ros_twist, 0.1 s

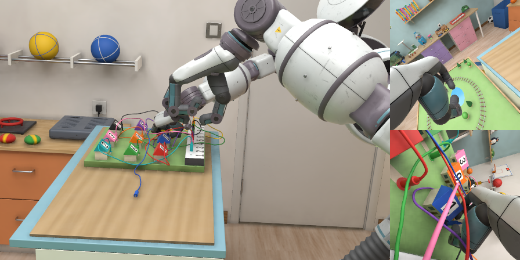R 705 -552 64, -7 -61 -79, 99 -11 0, 5, tips 24 40 133, 27 77 135, 9 54 91. L 523 457 406, 0 0 -100, -100 0 0, 7, tips 24 -38 133, 26 -78 135, 8 -54 93. Base. Camera 446 1441 688, 7 -96 -28, -99 -9 5

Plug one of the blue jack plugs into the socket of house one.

right_twist: {linear: {x: 0.001, y: -0.004, z: 0.037}, angular: {x: 0.00, y: 0.00, z: 0.00}}
right_gripper: {position: 0.006}
right_thumb: {thumb_x: 0.000, thumb_y: 0.000, thumb_z: 0.000}
right_index: {index_x: 0.000, index_y: 0.000, index_z: 0.000}
right_middle: {middle_x: 0.000, middle_y: 0.000, middle_z: 0.000}
left_twist: {linear: {x: 0.000, y: 0.000, z: 0.000}, angular: {x: 0.00, y: 0.00, z: 0.00}}
left_gripper: {position: 0.008}
left_thumb: {thumb_x: 0.000, thumb_y: 0.000, thumb_z: 0.000}
left_index: {index_x: 0.000, index_y: 0.000, index_z: 0.000}
left_middle: {middle_x: 0.000, middle_y: 0.000, middle_z: 0.000}
cmd_vel: {linear: {x: 0.000, y: 0.000}, angular: {z: 0.00}}
